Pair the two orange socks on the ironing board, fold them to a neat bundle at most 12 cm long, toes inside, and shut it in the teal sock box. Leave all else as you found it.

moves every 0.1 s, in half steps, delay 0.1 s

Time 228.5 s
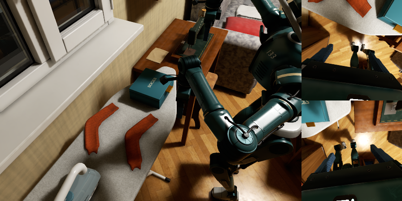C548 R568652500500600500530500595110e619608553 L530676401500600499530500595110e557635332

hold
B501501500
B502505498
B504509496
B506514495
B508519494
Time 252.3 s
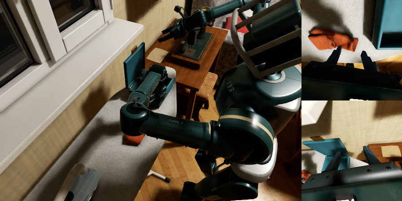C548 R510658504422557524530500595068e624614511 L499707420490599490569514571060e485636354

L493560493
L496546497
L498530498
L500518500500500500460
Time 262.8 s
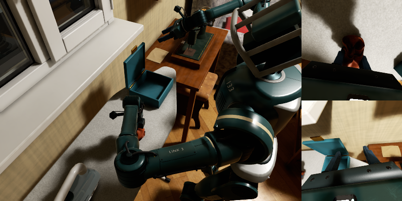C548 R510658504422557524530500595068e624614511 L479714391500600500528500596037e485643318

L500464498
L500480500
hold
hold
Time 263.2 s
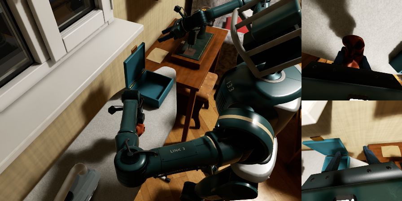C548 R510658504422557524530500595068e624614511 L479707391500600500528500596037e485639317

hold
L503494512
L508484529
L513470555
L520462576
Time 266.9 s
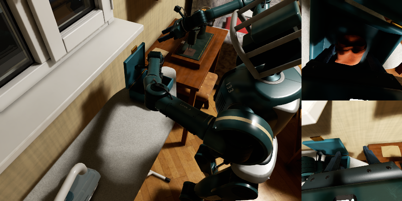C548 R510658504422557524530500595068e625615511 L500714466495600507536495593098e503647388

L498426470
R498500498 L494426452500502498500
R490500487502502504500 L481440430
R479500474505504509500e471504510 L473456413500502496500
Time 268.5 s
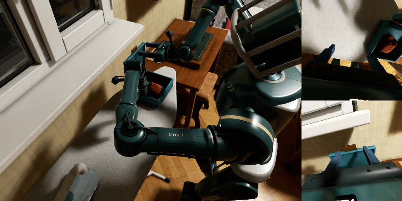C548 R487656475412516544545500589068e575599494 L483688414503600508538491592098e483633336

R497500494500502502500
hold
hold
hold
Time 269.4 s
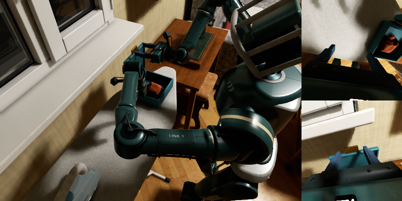C548 R483657476412515546546500589068e570598489 L482688413503600508538492592098e483633334

R470504516e485492480
R477504511e490496485
R487502506e493498491
R494500503
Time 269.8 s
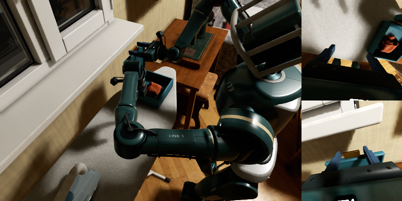C548 R476658479412515545546500589068e567596485 L482688413503600508538492592098e483633334

L500500500
R500502500
R500502500500500500480
R500500500
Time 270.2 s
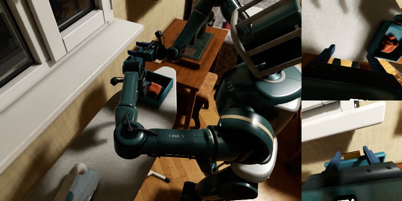C548 R475658480412515545546500589068e567596485 L482688413503600508538491592098e483633334

hold
hold
R502500500
R510502497500500496500
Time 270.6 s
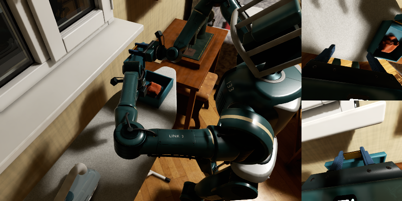C548 R475658480412515545546500589050e567596485 L482688413503600508538491592098e483633333

R519504492497500492500e516500514
R536508483495500489500e526510531
R551512475492500485500e531516542
R565520470492498481500e534520544
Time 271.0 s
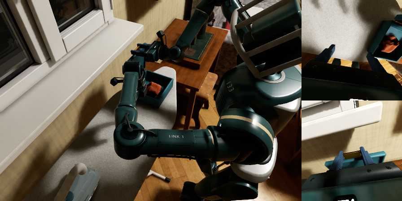C548 R479658478413519545546500589050e570597488 L482688413503600508538491592098e483633333

R570528465491498477500e531524542
R572536465489500475500e524524533
R570542467489500475500e517514520
R569548467489500477500e507506507
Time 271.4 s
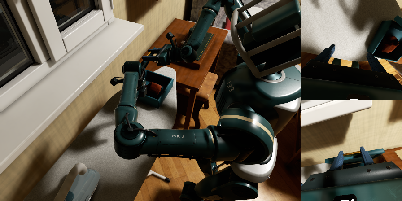C548 R494663470417535543546500589050e576601496 L482688413503600508538491592098e483633333

R565554470489500477500e498504502
R559562471489500475500
R555568473489500475500
R549574476489500475500
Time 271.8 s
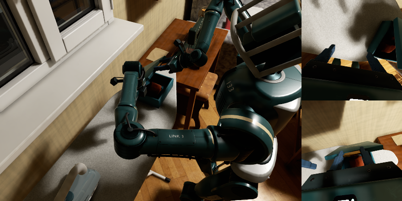C548 R507674463424552539546500589050e576603497 L482688413503600508538491592098e483633333

R542576479489500477500
R534572484489500479500
R527566487491500479500e484550514
R519558490492500483500e488548514
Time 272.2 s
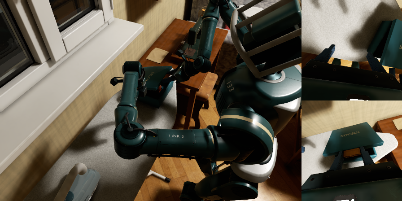C548 R517689459434567534546500589050e572609498 L482688413503600508538491592098e483633333

R515550494494500487500e489534507
R510540497495500489500
R506536497495500489500
R504530498497500490500
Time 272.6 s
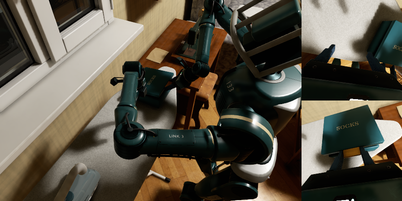C548 R520700457441575531546500589050e569617500 L482688413503600508538491592098e483633333

R504526498497498492500e499526506
R502520498e503530512
R502512500498500496518e505526509
R502508500
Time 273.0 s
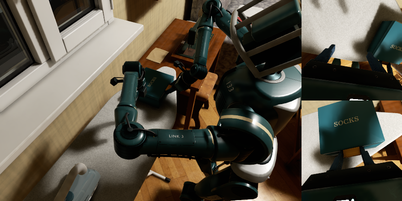C548 R520705457445578529546500589050e569622501 L482688413503600508538491592098e483633334

hold
hold
hold
hold
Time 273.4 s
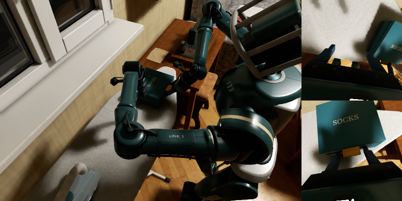C548 R521706457446579528546500589068e569624502 L482688413503600508538491592098e483633333

R500498500
R507488495
R517474492
R529456486498500498500
R536444485495500493500
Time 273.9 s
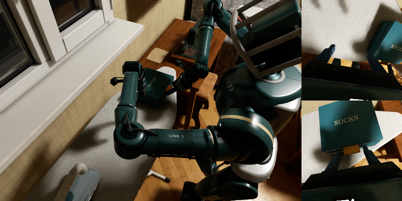C548 R523703455446579528546500589068e570622502 L482688413503600508538491592098e483633333

R539438487492500481500
R541438489486500469500
R541436489484502466500
R539438489484502466500
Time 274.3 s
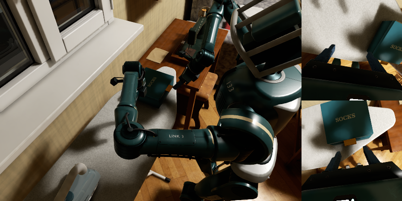C548 R532690452459589521546500589068e579612504 L482688413503600508538491592098e483633333

R531448490484500470500
R523462493487500477500
R514480496
R504492500500500496500
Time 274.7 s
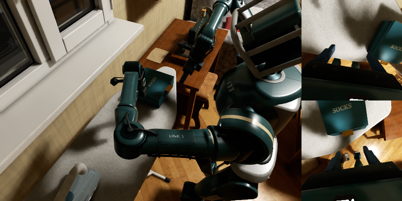C548 R538680451476596512546500589068e588607505 L482688413503600508538491592098e483633333

hold
hold
hold
hold
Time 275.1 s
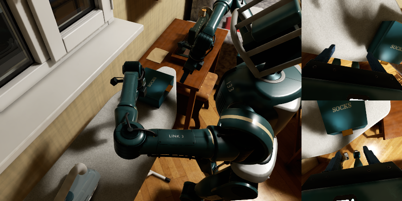C548 R538679451477597512546500589068e589606505 L482688413503600508538491592098e483633333

hold
hold
hold
hold
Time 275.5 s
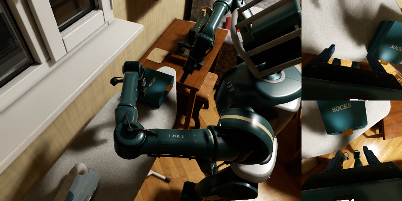C548 R538679451477597512546500589068e589606505 L482688413503600508538491592098e483633333

hold
hold
hold
hold
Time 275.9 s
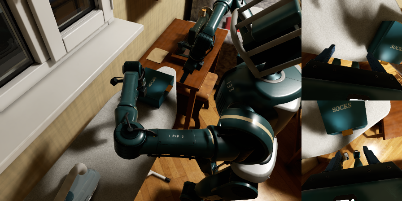C548 R538679451477597512546500589068e589606505 L482688413503600508538491592098e483633333

done
